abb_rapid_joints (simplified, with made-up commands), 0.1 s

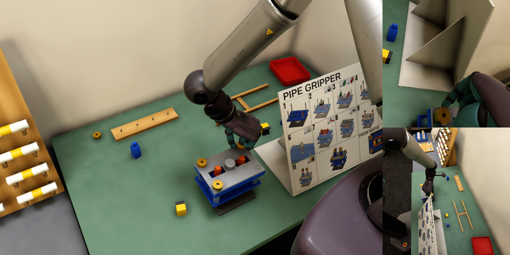R joints 18 60 33 101 126 -73 0, 426 -32 125, 0 0 -100, -65 -76 0, 14, tips 16 26 124, 17 65 125, 6 45 62, -10 43 56, -22 42 51. Torso joints 827. Camera 64 432 807, 53 -43 -73, -63 -78 0
MoveAbsJ [17.5,60.0,33.2,101.3,125.7,-72.7,-0.5], v10, fine, tool0;
g_MoveTo 14.3;
Set_thumb [15.9,25.7,124.3];
Set_index [16.6,65.2,124.8];
Set_middle [6.4,44.8,62.4];
Set_ring [-10.1,43.1,55.7];
Set_little [-21.9,41.7,50.5];
Set_torso [826.5];

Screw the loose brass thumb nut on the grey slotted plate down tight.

MoveAbsJ [13.9,55.7,31.3,113.9,102.8,-64.8,-12.1], v600, fine, tool0;
g_MoveTo 15.1;
Set_thumb [15.9,24.7,124.4];
Set_index [16.6,66.8,124.8];
Set_middle [6.4,43.9,66.4];
Set_ring [-10.1,42.1,57.8];
Set_little [-21.9,40.7,53.5];
